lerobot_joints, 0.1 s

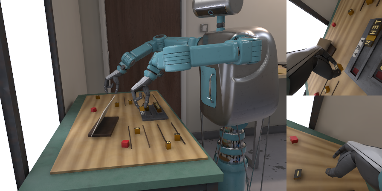R joints 108 51 -114 93 57 -55 87, 622 -310 79, 7 15 -99, 90 -44 0, 27, tips 15 18 124, 16 76 126, 6 44 74. L joints 98 17 -97 109 54 -90 73, 479 42 80, -5 29 -96, -96 25 12, 9, tips 15 -29 124, 16 -61 125, 7 -45 62. Torso joints 270. Base. Camera 587 1141 401, -10 -97 -24, -99 12 -4
{"right_j1.pos": 108.2, "right_j2.pos": 50.7, "right_j3.pos": -114.4, "right_j4.pos": 93.3, "right_j5.pos": 57.2, "right_j6.pos": -54.5, "right_j7.pos": 87.4, "right_grip.pos": 28, "right_thumb_x.pos": 15.1, "right_thumb_y.pos": 17.9, "right_thumb_z.pos": 124.1, "right_index_x.pos": 15.6, "right_index_y.pos": 76.1, "right_index_z.pos": 125.6, "right_middle_x.pos": 6.5, "right_middle_y.pos": 43.9, "right_middle_z.pos": 74.2, "left_j1.pos": 97.9, "left_j2.pos": 17.5, "left_j3.pos": -97.5, "left_j4.pos": 109.2, "left_j5.pos": 53.8, "left_j6.pos": -89.6, "left_j7.pos": 73.4, "left_grip.pos": 9, "left_thumb_x.pos": 15.1, "left_thumb_y.pos": -29.4, "left_thumb_z.pos": 124.0, "left_index_x.pos": 15.9, "left_index_y.pos": -61.4, "left_index_z.pos": 125.3, "left_middle_x.pos": 6.9, "left_middle_y.pos": -45.0, "left_middle_z.pos": 62.3, "t1.pos": 270.3, "forward.pos": 0.0, "left.pos": 0.0, "turn_left.pos": 0.0}

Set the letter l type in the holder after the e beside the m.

{"right_j1.pos": 106.2, "right_j2.pos": 49.4, "right_j3.pos": -113.2, "right_j4.pos": 80.0, "right_j5.pos": 62.6, "right_j6.pos": -49.5, "right_j7.pos": 81.1, "right_grip.pos": 28, "right_thumb_x.pos": 14.9, "right_thumb_y.pos": 18.1, "right_thumb_z.pos": 124.2, "right_index_x.pos": 15.7, "right_index_y.pos": 76.1, "right_index_z.pos": 125.6, "right_middle_x.pos": 6.5, "right_middle_y.pos": 43.5, "right_middle_z.pos": 73.6, "left_j1.pos": 96.2, "left_j2.pos": 5.1, "left_j3.pos": -95.5, "left_j4.pos": 101.4, "left_j5.pos": 56.2, "left_j6.pos": -98.4, "left_j7.pos": 83.6, "left_grip.pos": 0, "left_thumb_x.pos": 16.0, "left_thumb_y.pos": -40.4, "left_thumb_z.pos": 121.2, "left_index_x.pos": 17.3, "left_index_y.pos": -51.0, "left_index_z.pos": 122.2, "left_middle_x.pos": 6.9, "left_middle_y.pos": -45.0, "left_middle_z.pos": 62.2, "t1.pos": 269.7, "forward.pos": 0.0, "left.pos": -0.1, "turn_left.pos": 0.0}
